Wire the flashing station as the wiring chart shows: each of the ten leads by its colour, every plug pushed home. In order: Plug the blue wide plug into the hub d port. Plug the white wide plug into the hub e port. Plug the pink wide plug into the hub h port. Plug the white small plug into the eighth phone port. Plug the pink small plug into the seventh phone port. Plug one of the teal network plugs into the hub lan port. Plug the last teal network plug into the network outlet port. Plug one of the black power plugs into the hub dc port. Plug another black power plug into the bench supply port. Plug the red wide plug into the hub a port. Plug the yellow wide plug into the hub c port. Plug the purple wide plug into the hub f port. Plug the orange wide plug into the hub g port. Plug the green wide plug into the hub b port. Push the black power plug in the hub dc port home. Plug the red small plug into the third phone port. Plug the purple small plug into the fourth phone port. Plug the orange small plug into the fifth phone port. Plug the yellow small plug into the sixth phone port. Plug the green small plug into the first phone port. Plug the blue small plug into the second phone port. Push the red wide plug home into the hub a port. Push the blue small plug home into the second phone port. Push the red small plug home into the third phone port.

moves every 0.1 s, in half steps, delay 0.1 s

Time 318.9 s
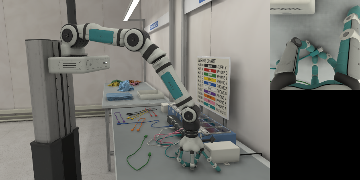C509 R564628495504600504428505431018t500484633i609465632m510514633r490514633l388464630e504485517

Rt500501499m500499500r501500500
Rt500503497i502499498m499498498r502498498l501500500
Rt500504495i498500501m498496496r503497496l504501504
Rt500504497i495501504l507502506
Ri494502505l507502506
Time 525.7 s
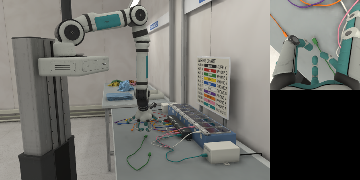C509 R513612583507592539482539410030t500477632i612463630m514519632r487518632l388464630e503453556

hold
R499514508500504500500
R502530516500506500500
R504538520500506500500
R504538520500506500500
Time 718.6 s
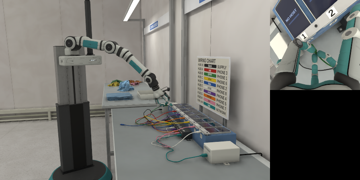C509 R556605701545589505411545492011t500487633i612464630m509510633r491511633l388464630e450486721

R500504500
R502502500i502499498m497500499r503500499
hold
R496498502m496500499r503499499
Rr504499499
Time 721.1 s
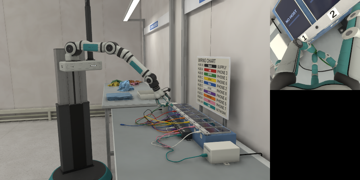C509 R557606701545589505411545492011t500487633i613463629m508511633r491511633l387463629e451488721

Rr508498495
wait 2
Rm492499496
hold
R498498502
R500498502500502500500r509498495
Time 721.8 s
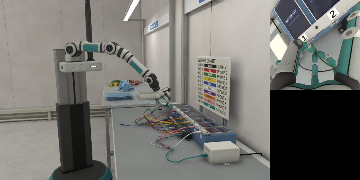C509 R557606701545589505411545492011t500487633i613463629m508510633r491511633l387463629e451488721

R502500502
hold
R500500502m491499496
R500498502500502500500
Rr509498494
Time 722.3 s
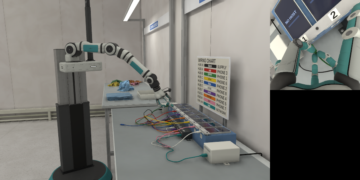C509 R559607701545589504411545493011t500487633i613463629m508510633r491511633l387463629e451490721

hold
Rr510498494
hold
R498496500
R500496500
R500496500m490499495
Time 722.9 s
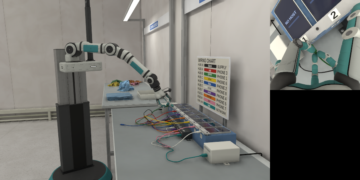C509 R559607701545589504411545494011t500487632i613463629m508511633r492511633l387463629e451491721

R500496500
R502496502m490498495
R502496502r510497493
R502496502r511497493
hold
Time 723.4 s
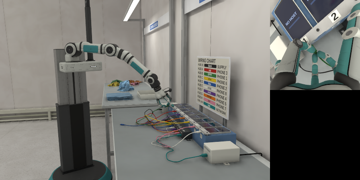C509 R560607701544590504411545494011t500487632i613463629m508511633r492511633l387463629e451492722

hold
R502496502500498498500m490497494
R504494502500498496500
R504492502499498494500r511496492
R506492501499498494500r511495492
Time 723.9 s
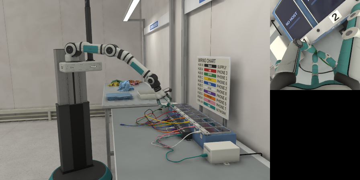C509 R560607701545589504411545493012t500487632i613463629m508512633r492512633l387463629e451492721

R506492503501498494500
R506492503501498492500m489495493r511494491
R508490503499498492500r511493491
R508490503499498494500
R508490503m489494492r511492491
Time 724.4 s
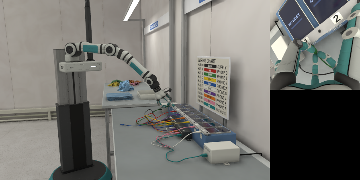C509 R561607701549587506414550491013t500487633i613463629m508513634r492513634l387463629e451491721

Rm489493492
Rr512491490
Rm489492491
Rt500498500m490493491r511492490
R508490503499498494500r511491490
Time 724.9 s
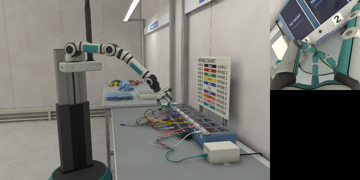C509 R561606701550586506414550491012t500487633i613463629m508512633r492513633l387463629e451491721

R508490503501496490500r510492490
R510488503501496488500
R512488503501498488500
R516486502r509492491
R518484504
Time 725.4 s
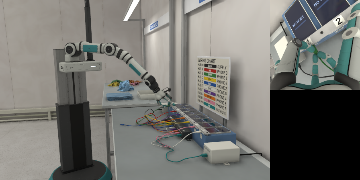C509 R562606702555583508418556489014t500485633i613463629m509513632r492513632l387463629e450490720

R520484504500498496500
R520488504m490491492
R518490504r509488490
R519492506m490489491
Rr509487490
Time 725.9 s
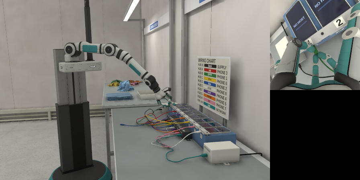C509 R562606702555583509418556489017t500485633i613463629m508515633r492515633l387463629e450491720

Rm490488491r509486490
Rm490488492
Rm490487492r509486490
R521490506r509486490
Rm490487492r509485490
R521492506m490486491
Rr509485490
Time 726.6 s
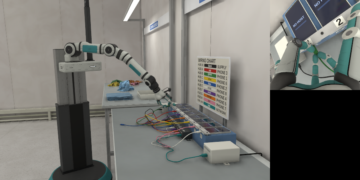C509 R562606702555583509418556489015t500485633i613463629m508514632r492514633l387463629e450492720

hold
hold
R508492501t500498500m492489492r507488491
R496494498t500495500m494492493r504491492
R498494500t500491500m498498494r502497493
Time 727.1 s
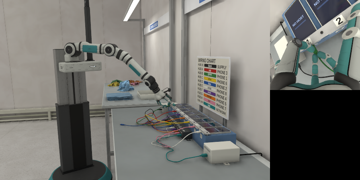C509 R561606702556583509418556489012t500485633i613463629m508511632r492511632l387463629e450491720

R502488502t500492500m500503496r500502495
R504484504m501505498r499504497
R502482502m501505499r499505498
R498478500t500499500m502505500r498505500
R492472501m502505501r497506503
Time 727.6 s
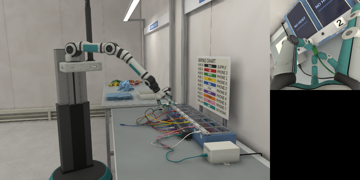C509 R562605702557582508419557488023t500476633i613463629m510514629r490512627l387463629e451489720

R484468500m504505504r496506505
R476468496
R470470497r498503503
R468472497
R478482498m501500501
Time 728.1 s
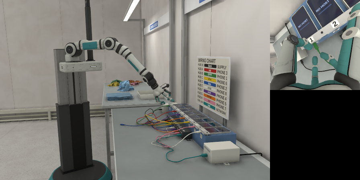C509 R557596701557582508419558489033t500475633i613463629m514520632r486520632l387463629e449475719

hold
Ri499500500
R496498502
hold
hold
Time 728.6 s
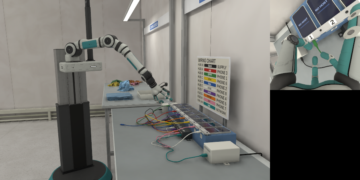C509 R556595701557582508419557488034t500475633i612463630m515520633r485520632l387463629e449474719

Ri501500500 B507498500
Ri500500501 B518495500
Ri500500501 B527493500
B531492500
B529492500
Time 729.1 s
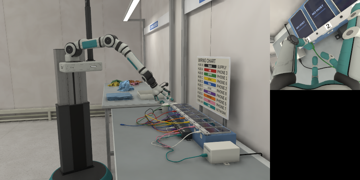C509 R557595694557582508419557488034t500475633i613463629m515520633r485520632l387463629e451474712

Ri501500499 B521495500
B509498500
hold
hold
hold
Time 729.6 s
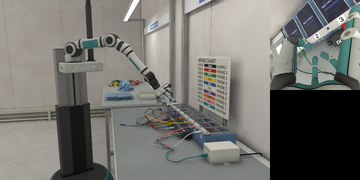C509 R560595685557582508419557488034t500475633i611464631m515520633r485520632l387463629e453474703

hold
hold
hold
hold
hold
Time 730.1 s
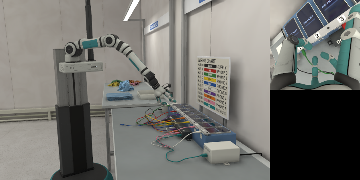C509 R560596685557582508419557489034t500475633i611464631m515520633r485520632l387463629e453474703

hold
R475502490500494500500t500502500m499499500r501499500
R452506479500484502500t500502499i501500499m499499499l500500501
R435508468498466504500t500504498i499500501m498497498r502497498l502501502
R426508465498450504500t500501500i502500498m500499500r500499500l500500501
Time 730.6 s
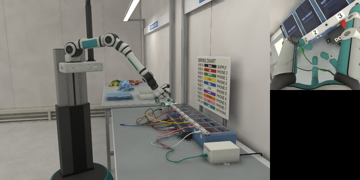C509 R555596683555582511419557484032t500476633i611464631m514519633r486520632l387463629e452473700

R428506467498438504500t500502499i501500499m498498499r501498499l502501502
R435502470497432506500t500499501i503499497m500501501r500500501l499500499
R437502470495430507500
R437500470495430507500
R437502472495430507500
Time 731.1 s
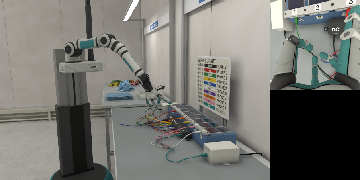C509 R535599674534586538444551435029t500477632i611464631m513518632r487518632l388464630e446477686

R439502472492430505500
R439502472492432505500
R439500472492432503500
R439500474492430501500
R439502474492430501500
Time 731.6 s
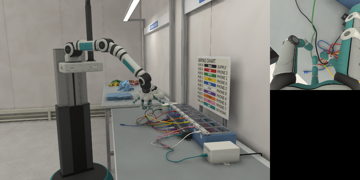C509 R520599667506589545490545411030t500477632i611464631m513519632r487518632l387464629e445484683

R439500474492430501500
R437500476492430501500
R439500476492430499500
R439502476494430497500
R435504476493430495500
